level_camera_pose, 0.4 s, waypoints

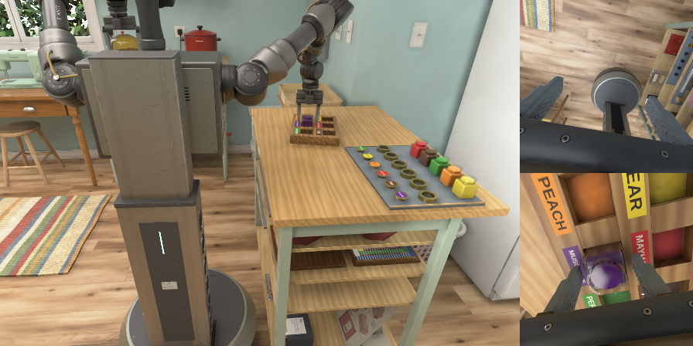R 212 485 1353, 0 100 0, 99 0 -14, 66. L -548 209 1401, 0 100 0, 100 0 6, 110. Base. Camera 1390, 0 49 87, 100 -1 0
R553621588500600500599500486066 L363552600500600500600500506110 B500500500

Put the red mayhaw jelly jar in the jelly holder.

R560602583500600500599500487066
